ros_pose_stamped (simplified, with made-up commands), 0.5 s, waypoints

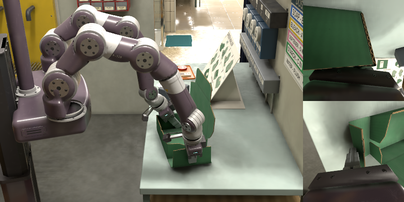R 484 -210 54, 13 33 -93, 9 93 34, 0. L 531 113 28, 59 10 -80, 10 97 20, 30. Base. Camera 47 -1373 909, 22 87 -44, 97 -26 -3
right_pose: {position: {x: 0.4836, y: -0.2096, z: 0.0544}, orientation: {x: 0.056, y: 0.982, z: 0.172, w: 0.058}}
right_gripper: {position: 0.0000}
left_pose: {position: {x: 0.5305, y: 0.1126, z: 0.0278}, orientation: {x: 0.079, y: 0.946, z: 0.080, w: 0.304}}
left_gripper: {position: 0.0295}
base: {forward: 0.0000, left: 0.0000, turn_left: 0.000}

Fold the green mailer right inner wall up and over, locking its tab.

right_pose: {position: {x: 0.4888, y: -0.1750, z: 0.0843}, orientation: {x: 0.050, y: 0.996, z: 0.070, w: 0.024}}
left_pose: {position: {x: 0.5297, y: 0.1135, z: 0.0194}, orientation: {x: 0.077, y: 0.942, z: 0.083, w: 0.315}}
